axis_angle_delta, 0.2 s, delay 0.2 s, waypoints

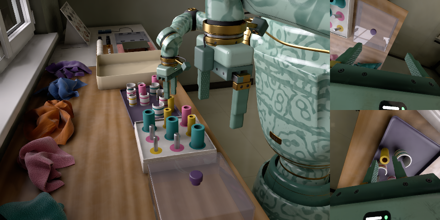R 419 -316 83, 0 -1 -100, 80 59 -1, 36. L 528 229 309, 0 0 -100, 0 100 0, 110. Base. Camera 774 638 552, -29 -83 -47, -94 34 -2

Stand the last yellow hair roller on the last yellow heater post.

right position: 0.0 -0.1 -1.7; rotation: -0.81 0.45 0.37 0.2
left position: 0.0 0.0 0.0
base: 0.0 0.1 0.0
